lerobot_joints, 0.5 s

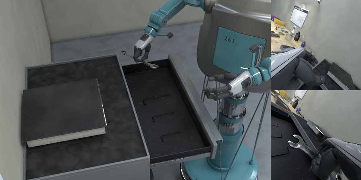R joints -66 20 43 143 41 -31 10, 211 -427 995, 27 -2 -96, 94 -22 27, 6, tips 18 32 106, 19 62 107, 6 45 63. L joints 39 34 -41 133 28 -58 109, 446 7 1215, 15 -93 -32, -98 -17 4, 47, tips 15 -16 124, 21 -78 125, 4 -78 125. Torso joints 419. Camera 1339 297 2011, -62 -42 -67, -54 84 -3
{"right_j1.pos": -66.4, "right_j2.pos": 19.5, "right_j3.pos": 43.0, "right_j4.pos": 142.6, "right_j5.pos": 41.3, "right_j6.pos": -31.2, "right_j7.pos": 9.6, "right_grip.pos": 6, "right_thumb_x.pos": 17.6, "right_thumb_y.pos": 32.3, "right_thumb_z.pos": 106.2, "right_index_x.pos": 18.9, "right_index_y.pos": 61.5, "right_index_z.pos": 106.8, "right_middle_x.pos": 6.2, "right_middle_y.pos": 44.7, "right_middle_z.pos": 63.1, "left_j1.pos": 39.3, "left_j2.pos": 33.7, "left_j3.pos": -41.3, "left_j4.pos": 133.1, "left_j5.pos": 28.0, "left_j6.pos": -57.9, "left_j7.pos": 108.6, "left_grip.pos": 49, "left_thumb_x.pos": 15.1, "left_thumb_y.pos": -16.1, "left_thumb_z.pos": 124.0, "left_index_x.pos": 21.1, "left_index_y.pos": -77.7, "left_index_z.pos": 125.3, "left_middle_x.pos": 4.2, "left_middle_y.pos": -77.9, "left_middle_z.pos": 125.1, "t1.pos": 419.2}

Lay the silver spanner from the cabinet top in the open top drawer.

{"right_j1.pos": -62.7, "right_j2.pos": 12.7, "right_j3.pos": 39.8, "right_j4.pos": 137.6, "right_j5.pos": 68.8, "right_j6.pos": -36.5, "right_j7.pos": -36.0, "right_grip.pos": 0, "right_thumb_x.pos": 18.6, "right_thumb_y.pos": 39.7, "right_thumb_z.pos": 102.8, "right_index_x.pos": 20.0, "right_index_y.pos": 53.7, "right_index_z.pos": 102.9, "right_middle_x.pos": 6.2, "right_middle_y.pos": 44.7, "right_middle_z.pos": 63.0, "left_j1.pos": 34.6, "left_j2.pos": 41.6, "left_j3.pos": -50.5, "left_j4.pos": 132.9, "left_j5.pos": 20.1, "left_j6.pos": -49.2, "left_j7.pos": 93.6, "left_grip.pos": 49, "left_thumb_x.pos": 15.3, "left_thumb_y.pos": -15.7, "left_thumb_z.pos": 124.0, "left_index_x.pos": 21.0, "left_index_y.pos": -77.9, "left_index_z.pos": 125.4, "left_middle_x.pos": 4.2, "left_middle_y.pos": -78.1, "left_middle_z.pos": 125.1, "t1.pos": 419.4}
